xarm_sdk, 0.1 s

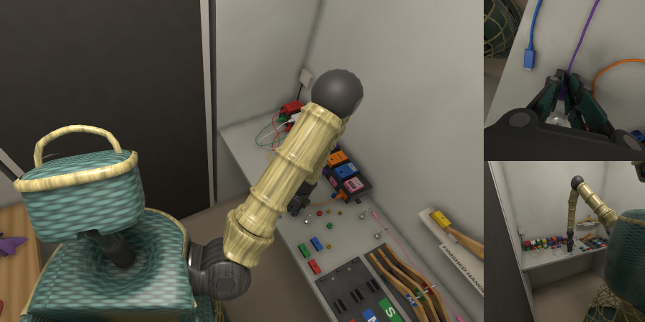R 423 -519 18, 0 0 -100, 67 -75 0, 13. Base. Camera -158 -211 1180, 58 -6 -81, -2 -100 6
arm.set_servo_cartesian([422.8, -519.2, 17.8, 180.0, 0.0, 41.7])
arm.set_gripper_position(99)
base.move(0.0, 0.0, 0.0)

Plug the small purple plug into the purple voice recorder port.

arm.set_servo_cartesian([422.3, -518.9, 26.8, 180.0, 0.0, 41.7])
arm.set_gripper_position(0)
base.move(-0.1, 0.0, 0.0)
